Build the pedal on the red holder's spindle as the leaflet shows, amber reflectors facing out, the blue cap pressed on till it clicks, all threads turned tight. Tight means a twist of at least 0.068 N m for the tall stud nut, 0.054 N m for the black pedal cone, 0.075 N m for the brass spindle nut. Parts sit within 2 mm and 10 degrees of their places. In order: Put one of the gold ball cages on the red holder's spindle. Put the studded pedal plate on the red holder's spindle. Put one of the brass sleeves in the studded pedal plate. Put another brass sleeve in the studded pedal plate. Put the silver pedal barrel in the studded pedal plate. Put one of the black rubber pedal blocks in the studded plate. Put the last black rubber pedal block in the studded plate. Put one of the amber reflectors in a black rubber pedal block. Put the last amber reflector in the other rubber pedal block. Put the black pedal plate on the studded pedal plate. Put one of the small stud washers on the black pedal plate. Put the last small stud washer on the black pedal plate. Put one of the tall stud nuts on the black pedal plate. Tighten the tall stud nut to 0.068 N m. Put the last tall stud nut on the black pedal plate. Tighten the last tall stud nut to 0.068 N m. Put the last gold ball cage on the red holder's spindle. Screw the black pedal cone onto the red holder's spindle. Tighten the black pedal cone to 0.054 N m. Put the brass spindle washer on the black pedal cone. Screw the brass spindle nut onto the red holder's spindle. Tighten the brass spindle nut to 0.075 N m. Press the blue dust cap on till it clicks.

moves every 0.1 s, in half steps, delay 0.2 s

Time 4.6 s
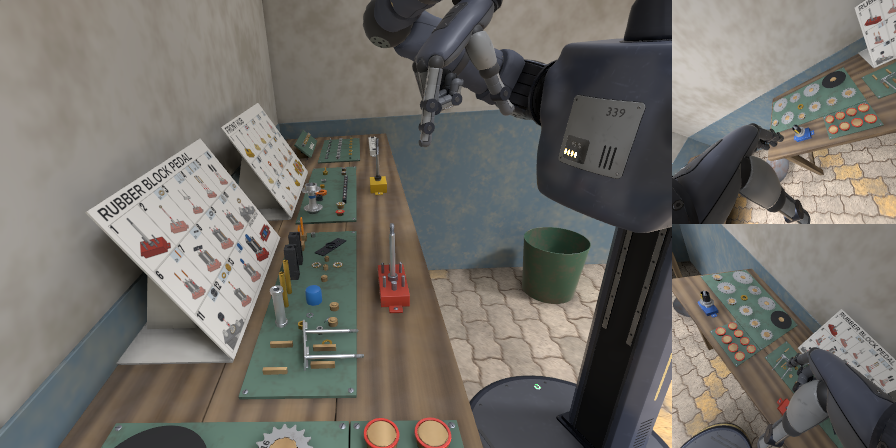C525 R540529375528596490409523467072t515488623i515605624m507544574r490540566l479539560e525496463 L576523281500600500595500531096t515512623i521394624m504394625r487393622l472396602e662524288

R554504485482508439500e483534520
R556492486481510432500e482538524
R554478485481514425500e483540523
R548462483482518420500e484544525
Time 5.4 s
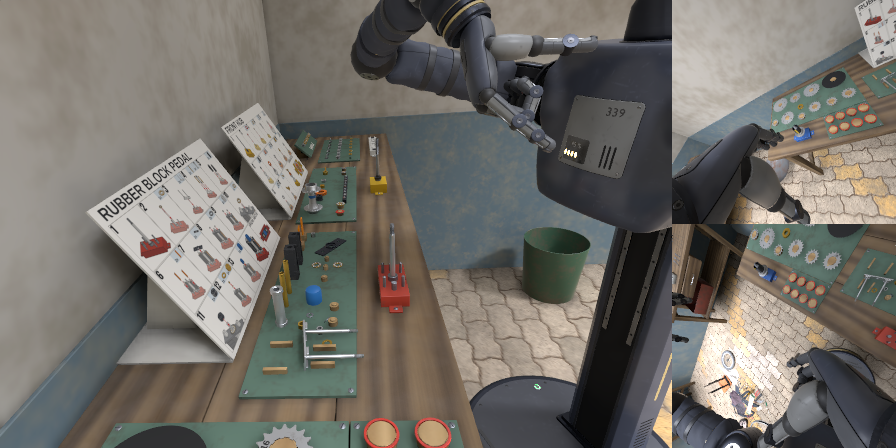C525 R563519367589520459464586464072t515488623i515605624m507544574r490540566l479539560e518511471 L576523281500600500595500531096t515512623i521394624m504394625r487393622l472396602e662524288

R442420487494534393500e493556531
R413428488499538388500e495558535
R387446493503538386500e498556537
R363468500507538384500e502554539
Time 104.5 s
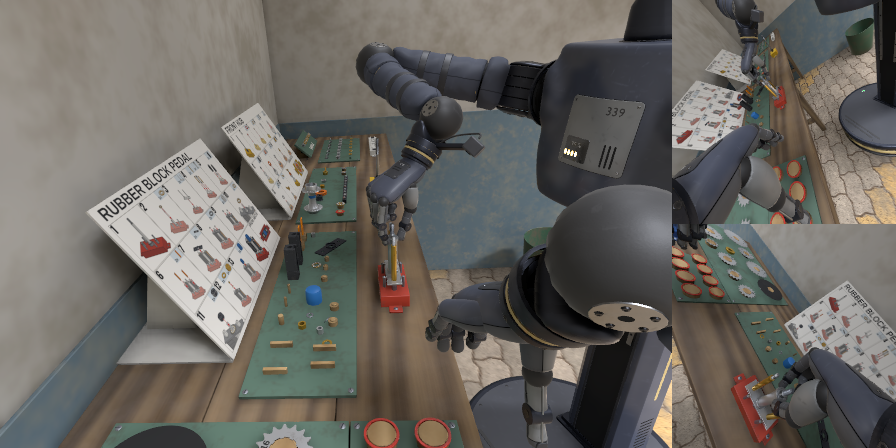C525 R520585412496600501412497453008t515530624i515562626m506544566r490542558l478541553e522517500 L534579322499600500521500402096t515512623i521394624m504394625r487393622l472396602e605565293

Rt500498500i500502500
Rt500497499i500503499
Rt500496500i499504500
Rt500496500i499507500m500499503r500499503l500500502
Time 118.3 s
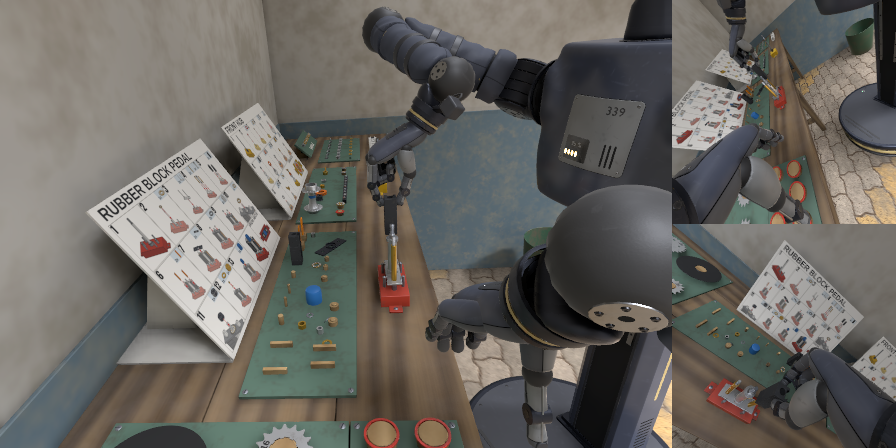C525 R520571421499600500400499503009t515530624i515562625m507545562r490542556l478542551e525501495 L534579322499600500521500402096t515512623i521394624m504394625r487393622l472396602e605565293

R500556504e487524490
R501550503
R501536503
R502522501
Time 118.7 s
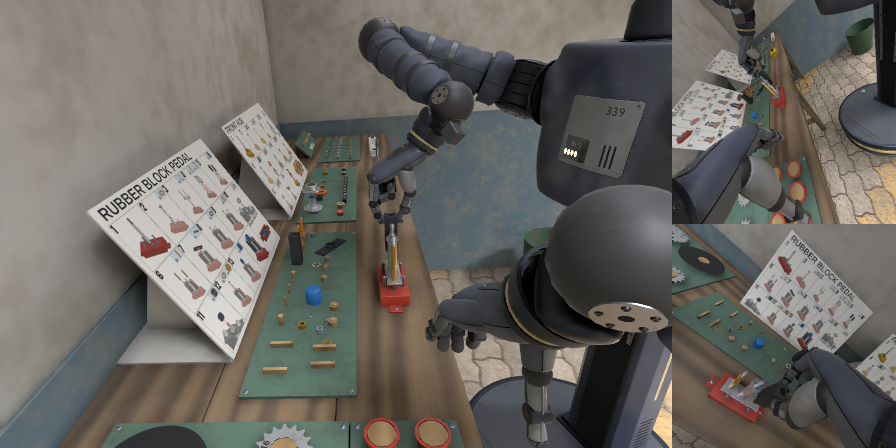C525 R520582421499600500400499502009t516530624i515562625m507545562r490542556l478542551e523507493 L534579323499600500521500402096t515512623i521394624m504394625r487393622l472396602e605565293

R501514498
R499508494
R499502494
hold
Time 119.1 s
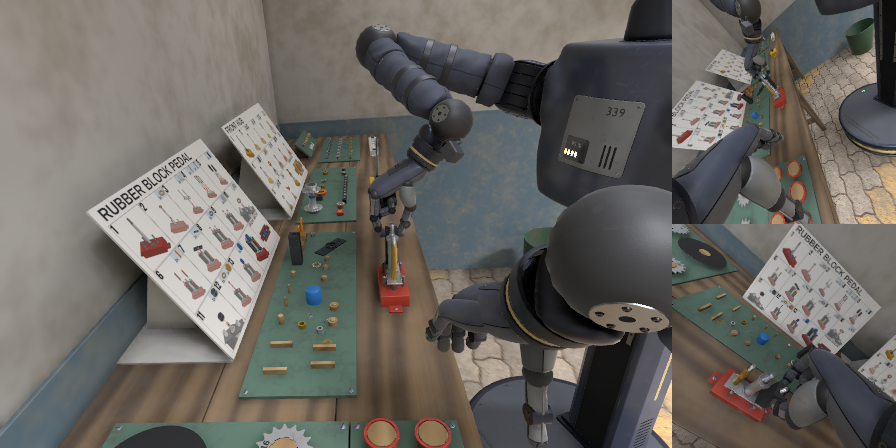C525 R520586421499600500400499502009t516530624i515562625m507545562r490542556l478542551e521509492 L534579322499600500521500402096t515512623i521394624m504394625r487393622l472396602e605565293

hold
hold
Rt501505499i501495499
Rt501500500i500499500
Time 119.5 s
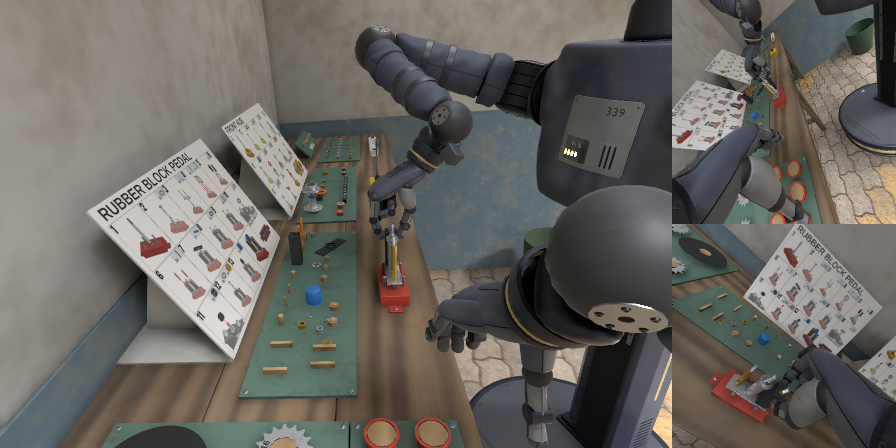C525 R520587421499600500400499502009t516530624i515562625m507545562r490542556l478542551e521509491 L534579322499600500521500402096t515512623i521394624m504394625r487393622l472396602e605565293

Rt500498500i500501500
Rt500497500i500503500
Rt500497500i500504500
Rt500497500
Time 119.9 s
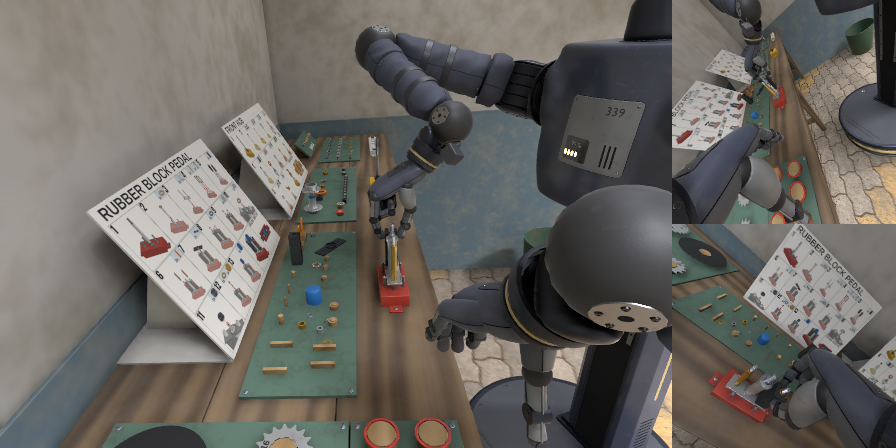C525 R520587421499600500400499502012t516528624i515564626m507545562r490542556l478542551e521509491 L534579322499600500521500402096t515512623i521394624m504394625r487393622l472396602e605565293

Ri500503500m500499505r500498503l500499501
Ri500502500m500499506r500498506l501498505
Rm500500506r500499505l500498504
Rm500500504r500500503l501498506
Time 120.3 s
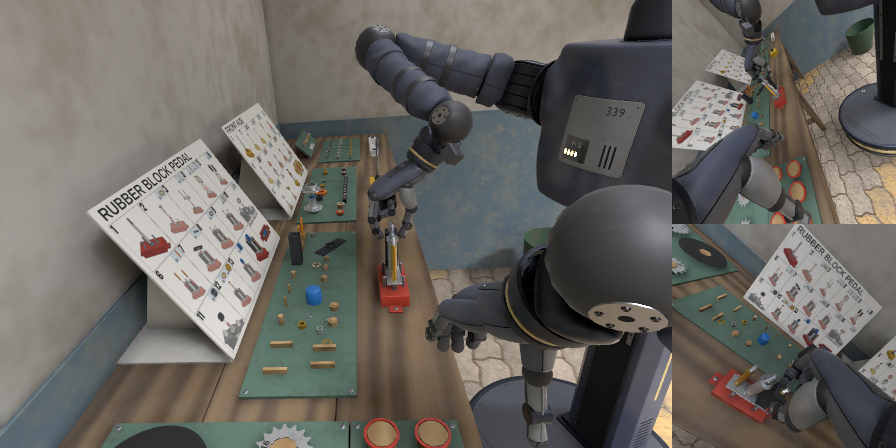C525 R520587420499600500400499502016t516525624i515568626m507544565r490541557l478542551e521509491 L534579322499600500521500402096t515512623i521394624m504394625r487393622l472396602e605565293

Rr500500502
Rt500499500m499500502r500500502l501499504
Rm499500502r500500502
Rm500500502r500500502
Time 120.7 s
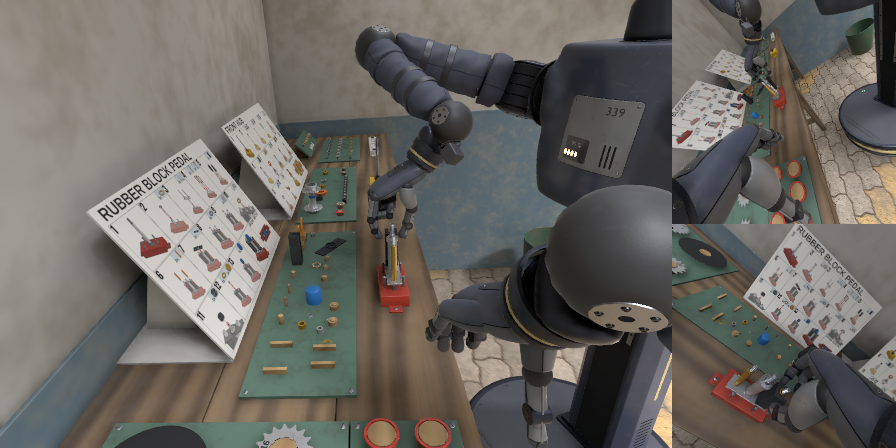C525 R520587421499600500400499502017t516525624i515569626m507544570r490541563l479539558e521509491 L534579322499600500521500402096t515512623i521394624m504394625r487393622l472396602e605565293

Rm500500502r500500502
R500492500m500500502r500500502
R500480500m500500502
R500460500
R500440500
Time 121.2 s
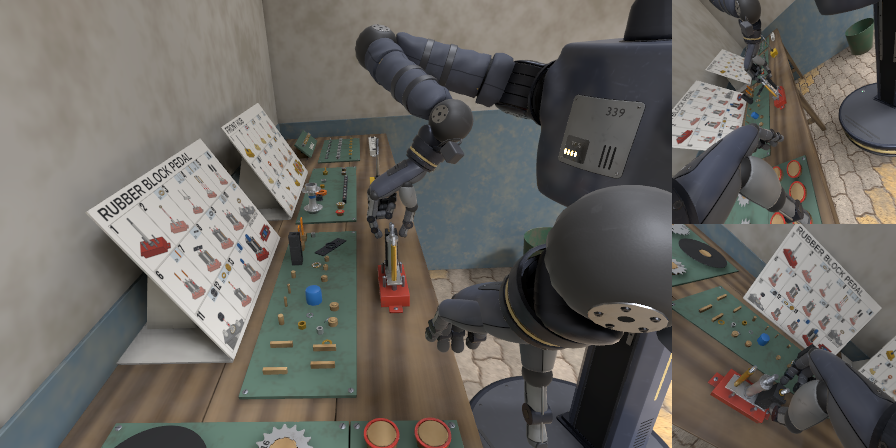C525 R520585420499600500400499502017t516524624i515569626m506544573r490541565l479539559e522508492 L534579322499600500521500402096t515512623i521394624m504394625r487393622l472396602e605565293

R495444504502494501500t500499501i500502500m500500501e518468523
R486468508502486501500e517482534
R476492511502480501500t500499500
R467504515502472504500
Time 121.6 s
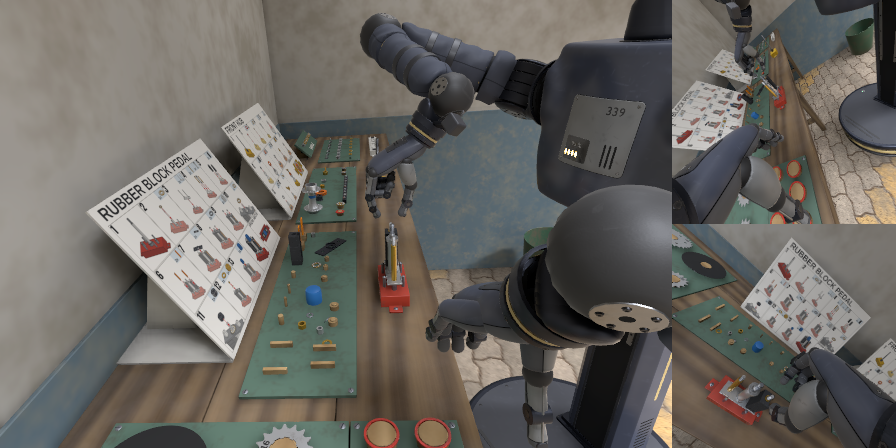C525 R519575421499600501400499499019t515523625i515570626m506544574r490541566l479539559e524503495 L534579322499600500521500402096t515512623i521394624m504394625r487393622l472396602e605565293

R462508516502466504500
R462510516503464502500
R462510516503464502500
R462510516502464504500
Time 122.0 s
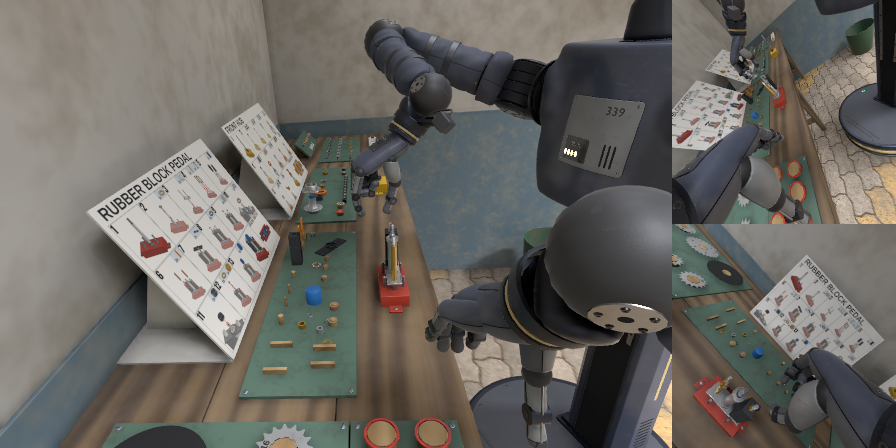C525 R510576424497600503404497474020t515523624i515571626m506544574r490541566l479539559e528507508 L534579323499600500521500402096t515512623i521394624m504394625r487393622l472396602e605565293

R462510516502464504500e522518547
R463510517502464504500e522514540
R463510517503466502500
R463510517503466502500
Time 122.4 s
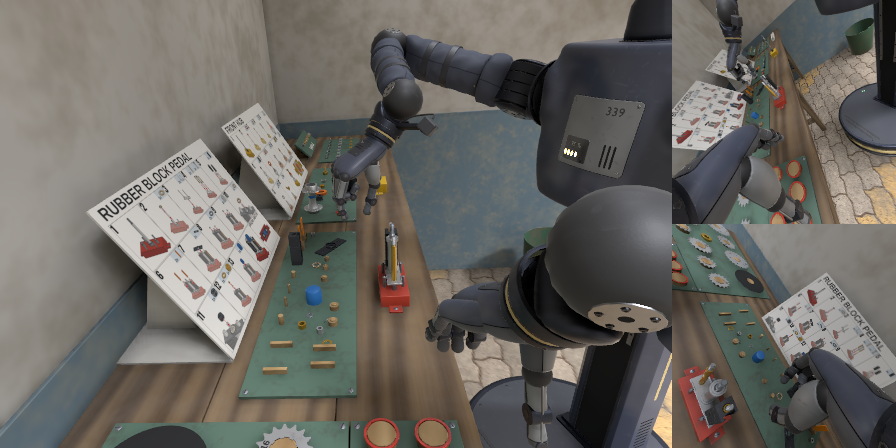C525 R503578428494600504413496451020t515523624i515571626m506544574r490541566l479539559e532511516 L534579323499600500521500402096t515512623i521394624m504394625r487393622l472396602e605565293

R462510516502464504500
R462510516502464504500
R462510519503464502500
R462510519503464502500
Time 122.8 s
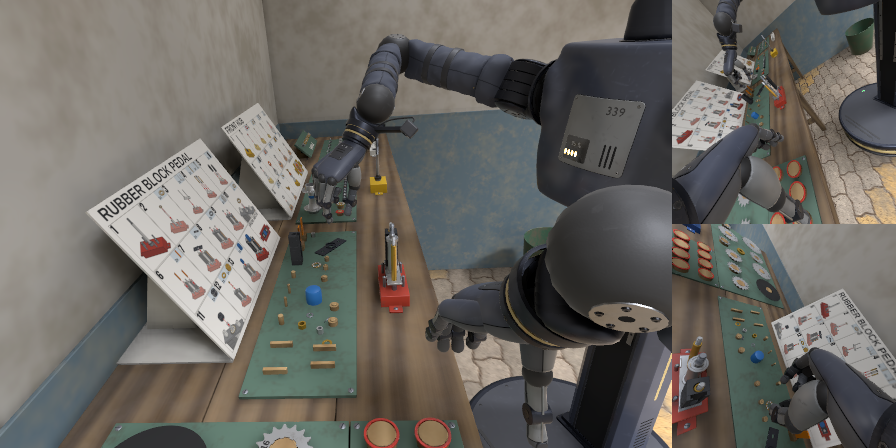C525 R495580431491599504429496430020t515523624i515571626m506544574r490541566l479539559e535514522 L534579322499600500521500402096t515512623i521394624m504394625r487393622l472396602e605565293

R462508516502464504500
R462508516502464504500e498504499
R461510518502464504500
R461510518504464505500
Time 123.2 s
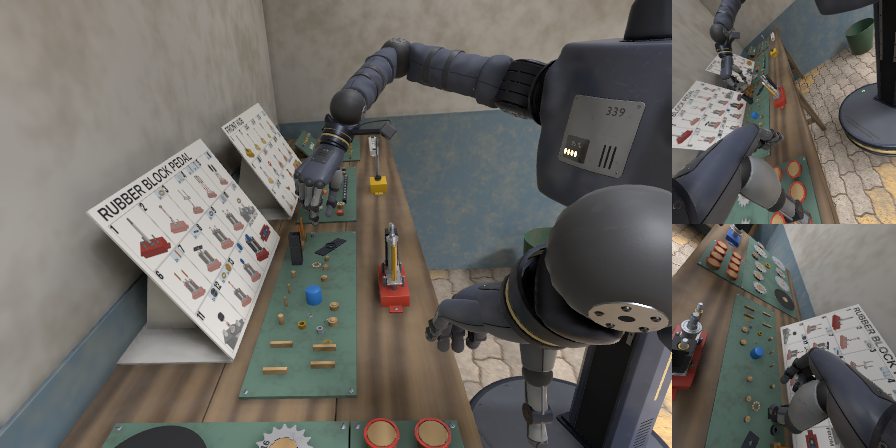C525 R485582435488599503453497412020t515523624i515571626m506544574r490541566l479539559e537516525 L534579323499600500521500402096t515512623i521394624m504394625r487393622l472396602e605565293

R462510516505464503500
R462508516503464502500
R464508515502466504500
R470508514502468504500
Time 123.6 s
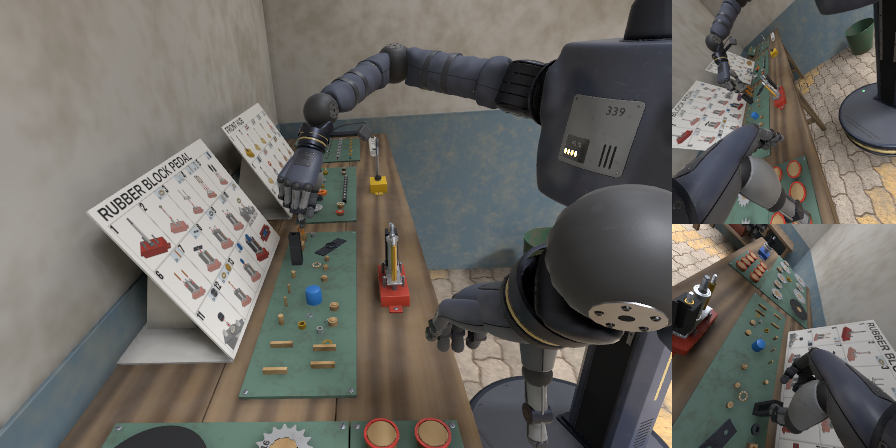C525 R477584439485599503475499403020t515523624i515571626m506544574r490541566l479539559e535519524 L534579323499600500521500402096t515512623i521394624m504394625r487393622l472396602e605565293

R478512510501476503500
R487518506502488501500
R496516502502496501500
R499508502
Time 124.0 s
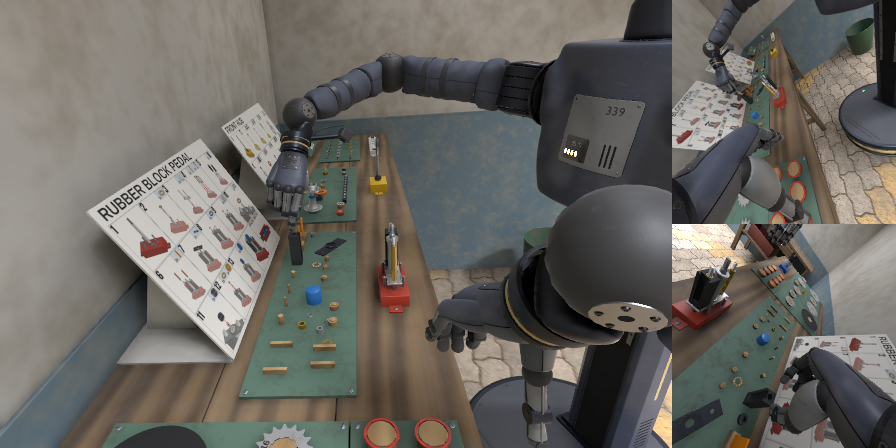C525 R471587441483599501495500400020t515523624i515571626m506544574r490541566l479539559e532525521 L534579323499600500521500402096t515512623i521394624m504394625r487393622l472396602e605565293

hold
hold
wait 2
R500510500
R500520500e498498496
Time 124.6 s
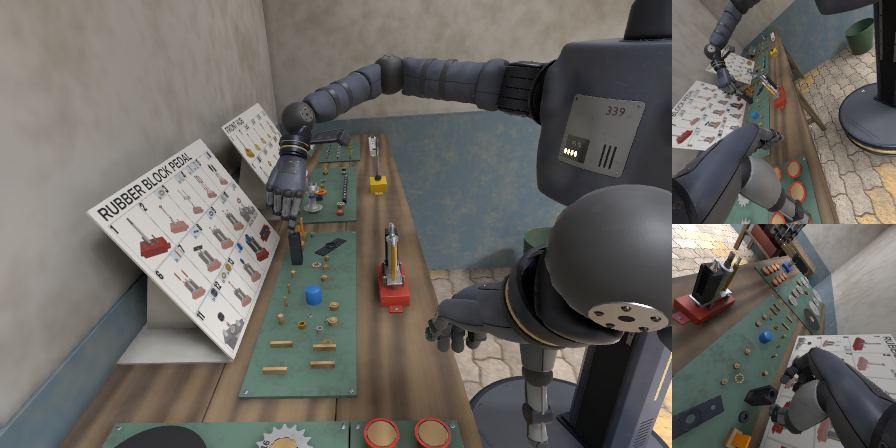C525 R471588442483598501496500400020t515523624i515571626m506544574r490541566l479539559e532525521 L534579322499600500521500402096t515512623i521394624m504394625r487393622l472396602e605565293

R500526500e496502495
R500526500
R502524501
R500516500
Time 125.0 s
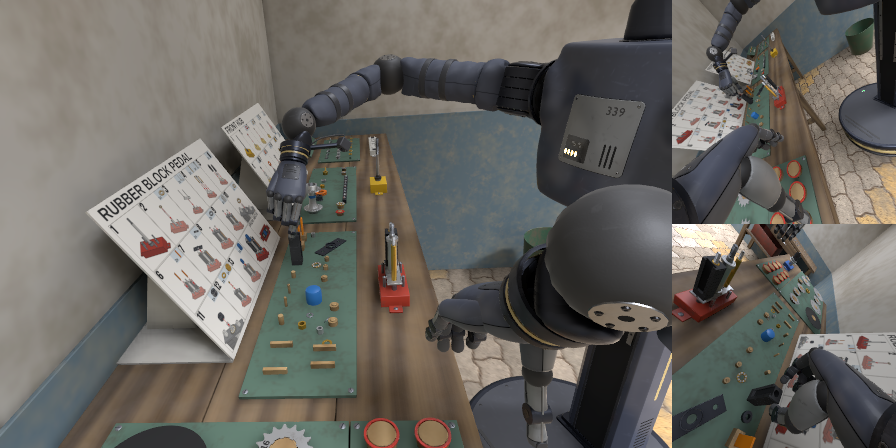C525 R471593441483598501496500400020t515523624i515571626m506544574r490541566l479539559e531526520 L534579322499600500521500402096t515512623i521394624m504394625r487393622l472396602e605565293

R500506500
hold
Rt500504500i500495500
Rt500505500
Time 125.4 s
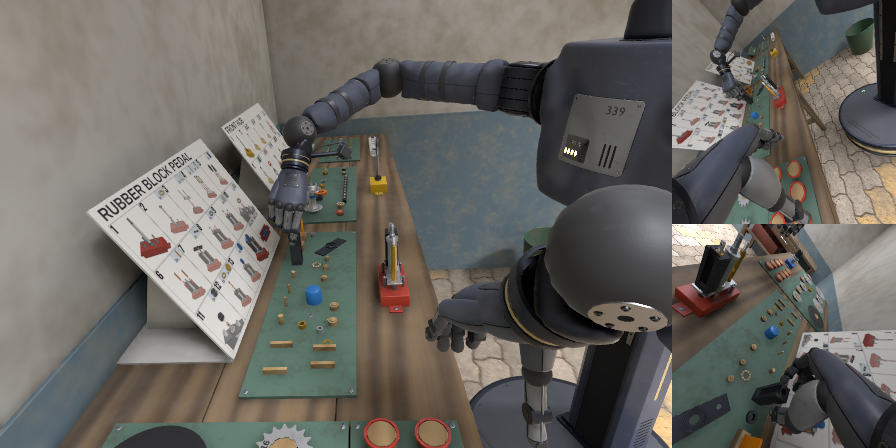C525 R471596441482598501496500400020t515523624i515571626m506544574r490541566l479539559e531527520 L534579322499600500521500402096t515512623i521394624m504394625r487393622l472396602e605565293

Ri500494500
Rt500504500i500494500
Rt500504500i500494500
Ri500494500
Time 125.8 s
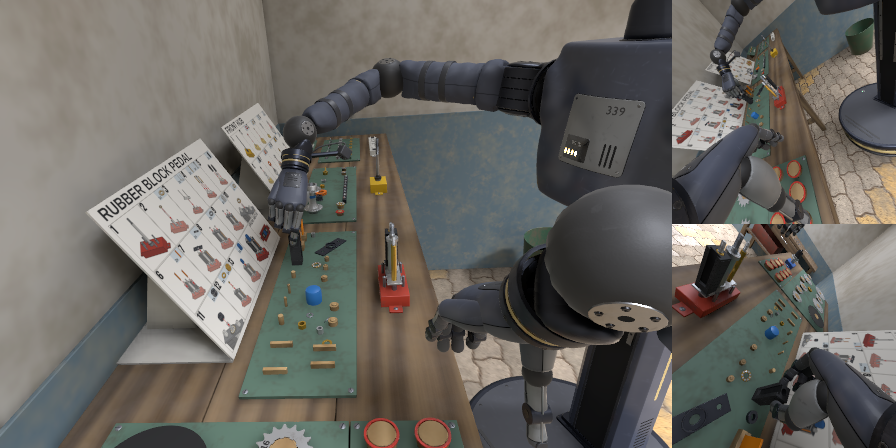C525 R471595442482598501496500400012t516527624i516565626m506544574r490541566l479539559e531527520 L534579323499600500521500402096t515512623i521394624m504394625r487393622l472396602e605565293

Rt500501500i500496499
Rt500506498i501493497m500500498r500500499l500501499
Rt501510497i502489496m500500497r500500497l501500497
Rt501512497
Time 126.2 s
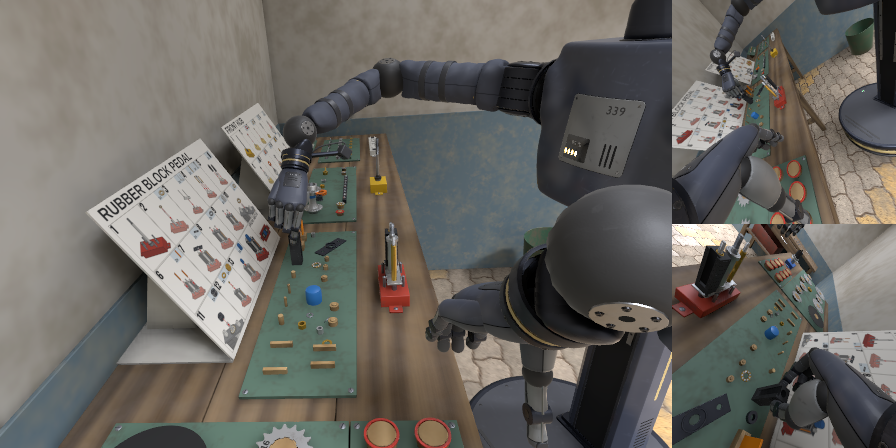C525 R471595441482598501496500400010t515528625i515562626m506544574r490541565l479539559e531527520 L534579322499600500521500402096t515512623i521394624m504394625r487393622l472396602e605565293

Rm500500497r500500497l501500497
Rm500500497r500500497l500500497
Rm500500497
Rm500500497r500500497l500500498
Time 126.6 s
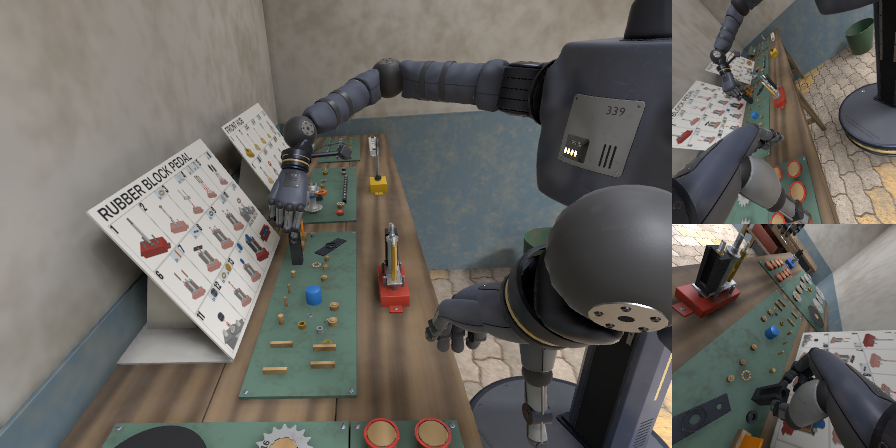C525 R471596442483598501496500400009t516529624i516561625m506544571r490540562l479539556e531527520 L534579322499600500521500402096t515512623i521394624m504394625r487393622l472396602e605565293

Rm500500497r499500497l500501498
hold
R500490500m500500497r500501498l500501498
R500480500
R500472500
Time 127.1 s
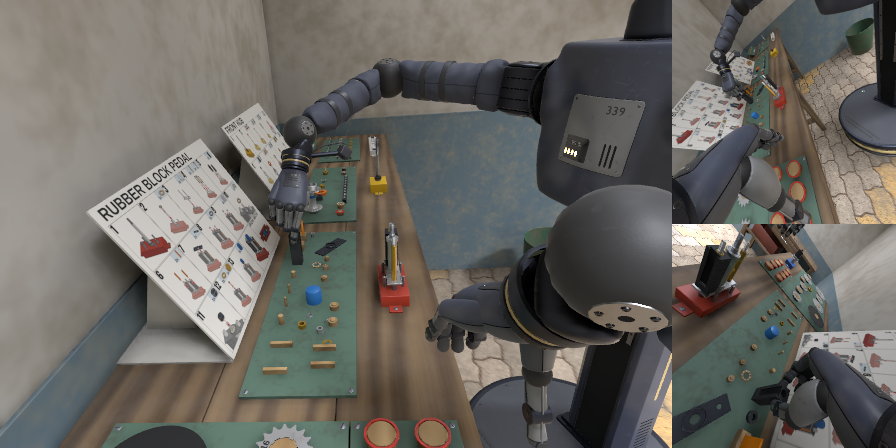C525 R471596442483598501496500400009t516529624i516561625m507544567r490540558l479540553e531527520 L534579322499600500521500402096t515512623i521394624m504394625r487393622l472396602e605565293

R501468498m500501498r500501499l500501499
R504466498500502500500
R508468495500508500500
R515470488500516500500m500500499r499501499l500501500
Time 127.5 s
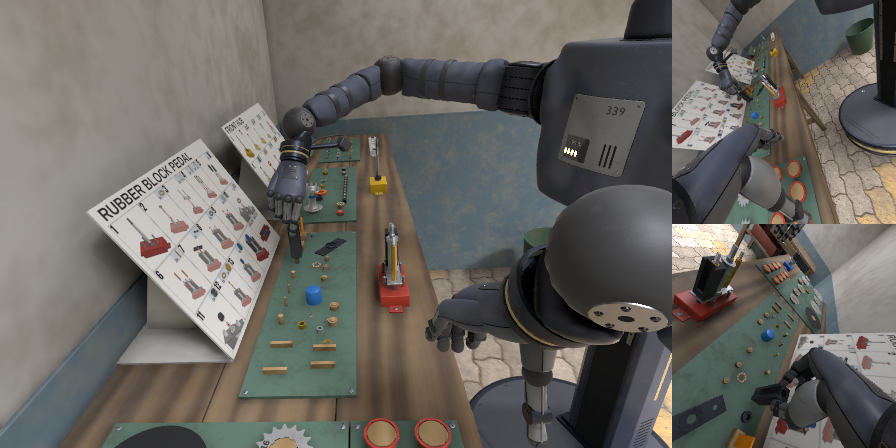C525 R471589441482598501496500400009t516529624i516561625m507545564r490542557l478541551e532525521 L534579323499600500521500402096t515512623i521394624m504394625r487393622l472396602e605565293

R523474482500524500500e510464504
R530470479500530500500e511458502
R535468475501534498500
R536468473501536498500e507468497
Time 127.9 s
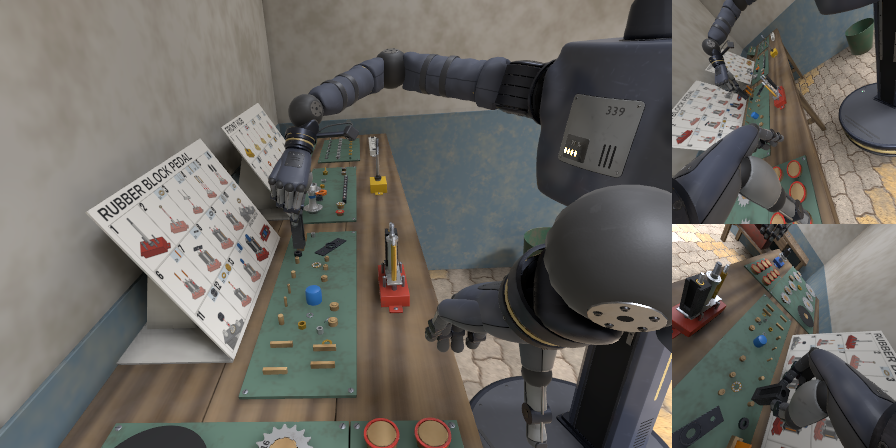C525 R474584439483598503484500401009t516529624i516561625m507545563r490542556l478542551e533520522 L534579323499600500521500402096t515512623i521394624m504394625r487393622l472396602e605565293

R536468473500536500500e503478495
R536470473500536500500
R536474473500536500500
R537476471500538500500
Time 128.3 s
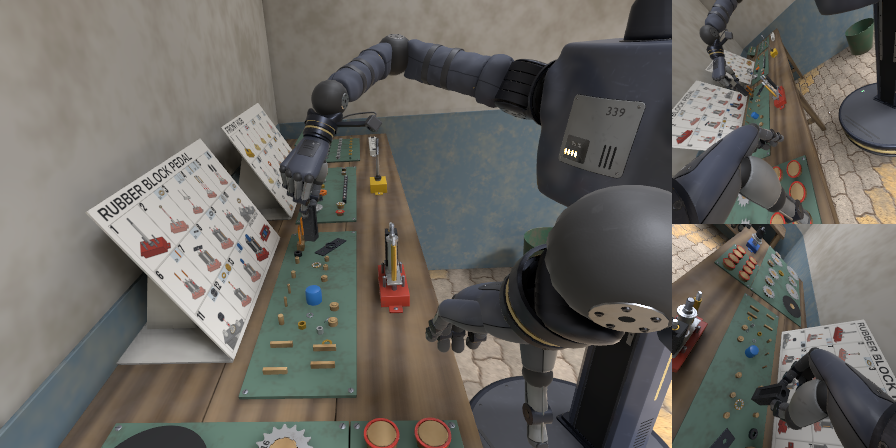C525 R482577434484598508459500409009t516529624i516561625m507545563r490543556l478542551e535513521 L534579322499600500521500402096t515512623i521394624m504394625r487393622l472396602e605565293

R538478469500538500500
R539480468500536500500
R541482469500536500500
R541484469500536500500e487462449
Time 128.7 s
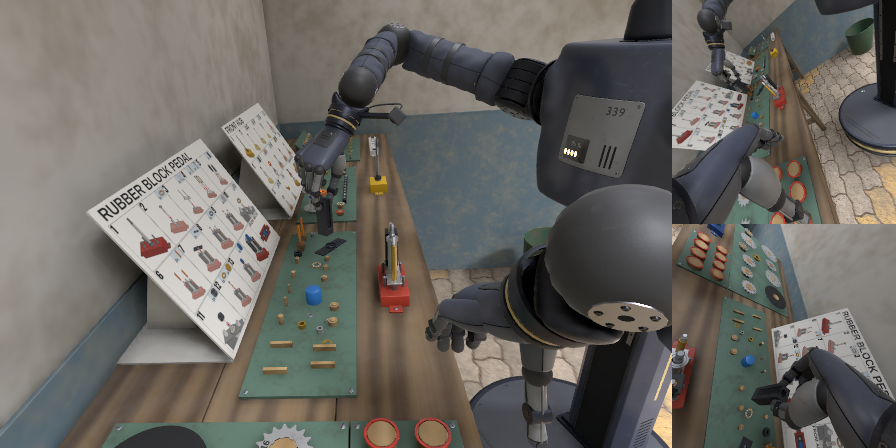C525 R490572428486598512436500423009t516529624i516561625m507545563r490543556l478542551e534507517 L534579322499600500521500402096t515512623i521394624m504394625r487393622l472396602e605565293

R541484469500536500500e488460443
R541484469500538500500e488464440
R541484469500538500500e488466436
R541484469500536500500e493464432
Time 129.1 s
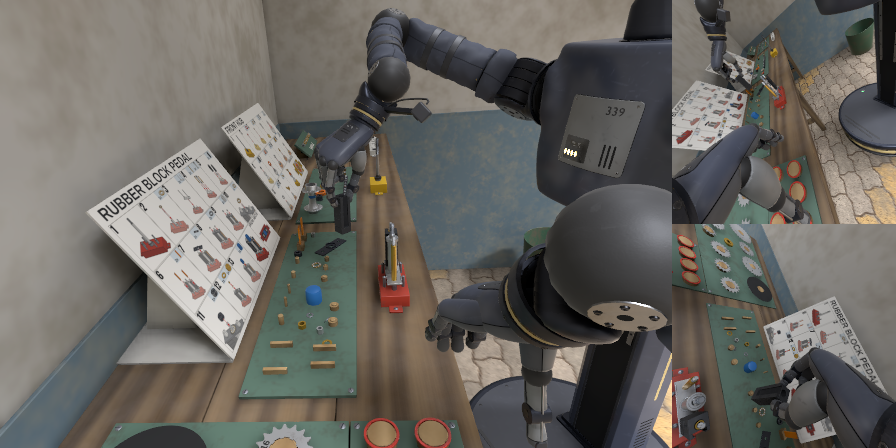C525 R499568421490598515418500443009t516529624i516561625m507545563r490543556l478542551e531500506 L534579323499600500521500402096t515512623i521394624m504394625r487393622l472396602e605565293

R541484469500536500500e497464430
R542484470501536498500
R540482471501536498500
R539484472500534500500
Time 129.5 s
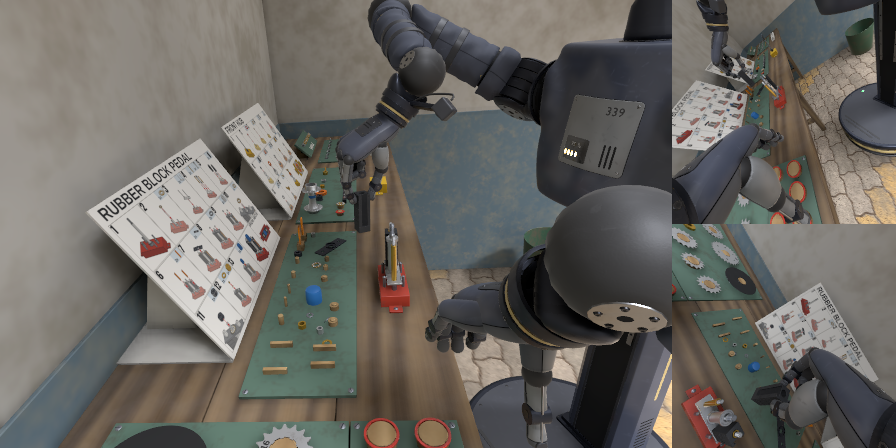C525 R509564413494598517404499471009t516529624i516561625m507545563r490543556l478542551e529491488 L534579323499600500521500402096t515512623i521394624m504394625r487393622l472396602e605565293

R537486471500532500500
R531492477500526500500
R522500483500520500500
R513510491501512498500
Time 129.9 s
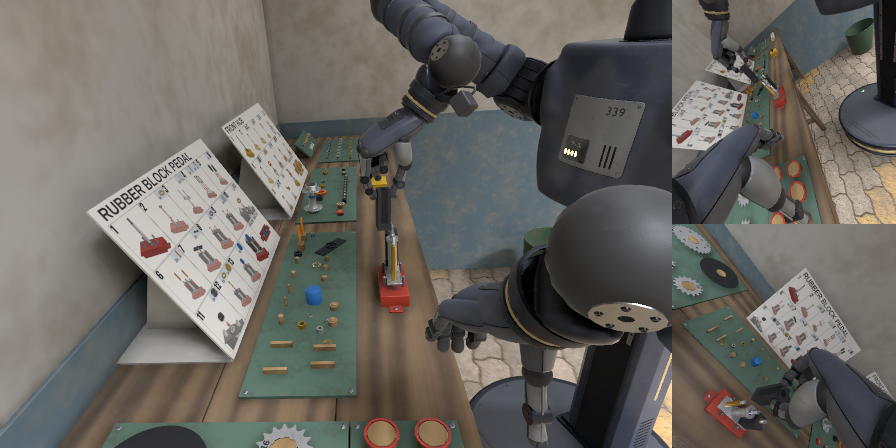C525 R516561408498598517400500494009t516529624i516561625m507545563r490543556l478542551e530487477 L534579322499600500521500402096t515512623i521394624m504394625r487393622l472396602e605565293

R504516498
R500512500
hold
hold
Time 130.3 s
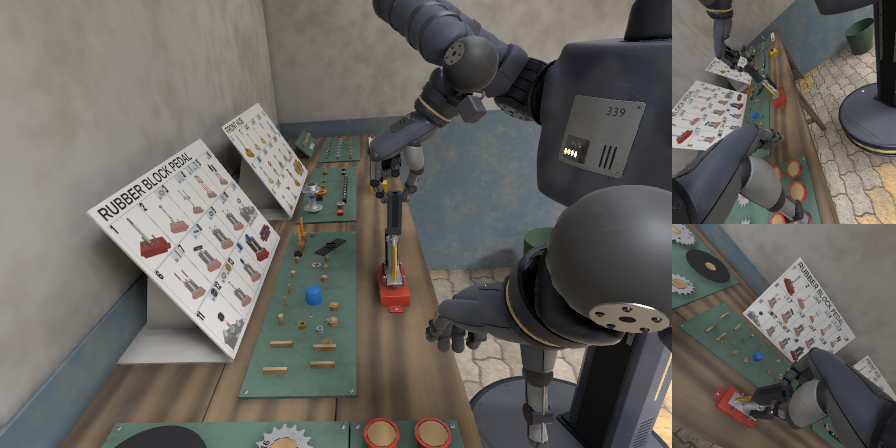C525 R520563405501598518400500504009t516529624i516561625m507545563r490543556l478542551e530487470 L534579322499600500521500402096t515512623i521394624m504394625r487393622l472396602e605565293

R500500500
hold
hold
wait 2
R499500502
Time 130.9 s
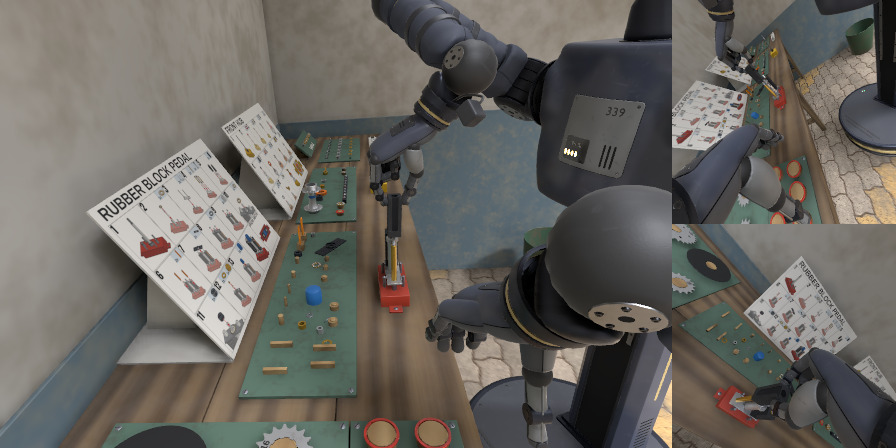C525 R519563405501598518400500503009t516529624i516561625m507545563r490543556l478542551e529487470 L534579322499600500521500402096t515512623i521394624m504394625r487393622l472396602e605565293

R498502503
hold
R499506502
R500512500
R502516501e500500493
